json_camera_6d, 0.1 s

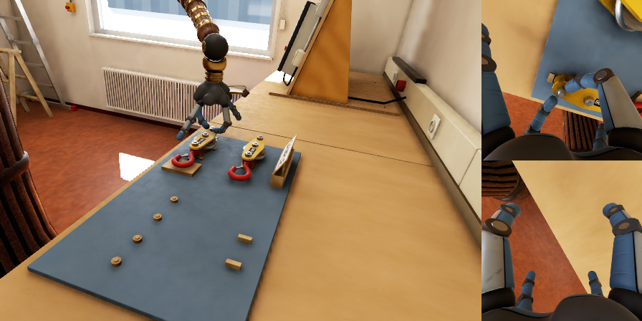R -435 115 57, -7 89 46, 2 46 -89, 195, tips 0 -110 179, 109 0 179, 0 109 179, -109 0 179. L -104 -107 1049, -8 88 47, 76 36 -54, 28, tips 0 22 163, 146 0 157, 0 -26 163, -144 0 160. Base. Camera 1416, 8 -88 -47
{"right": {"position": [-0.435, 0.115, 0.057], "rotation": [0.997, 0.055, 0.056, 0.024, 0.462, -0.886], "gripper": 0.195, "thumb": [0.000, -0.110, 0.179], "index": [0.109, 0.000, 0.179], "middle": [0.000, 0.109, 0.179], "ring": [-0.109, 0.000, 0.179]}, "left": {"position": [-0.104, -0.107, 1.049], "rotation": [0.649, -0.309, 0.696, 0.756, 0.363, -0.544], "gripper": 0.028, "thumb": [0.000, 0.022, 0.163], "index": [0.146, 0.000, 0.157], "middle": [0.000, -0.026, 0.163], "ring": [-0.144, 0.000, 0.160]}, "base": [0.000, 0.000, 0.000]}

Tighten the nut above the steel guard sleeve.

{"right": {"position": [-0.435, 0.115, 0.057], "rotation": [0.997, 0.055, 0.056, 0.024, 0.462, -0.886], "gripper": 0.195, "thumb": [0.000, -0.110, 0.179], "index": [0.109, 0.000, 0.179], "middle": [0.000, 0.109, 0.179], "ring": [-0.109, 0.000, 0.179]}, "left": {"position": [-0.103, -0.108, 1.049], "rotation": [0.618, -0.322, 0.717, 0.781, 0.352, -0.516], "gripper": 0.030, "thumb": [0.000, 0.023, 0.163], "index": [0.146, 0.000, 0.157], "middle": [0.000, -0.026, 0.163], "ring": [-0.147, 0.000, 0.157]}, "base": [0.000, 0.000, 0.000]}
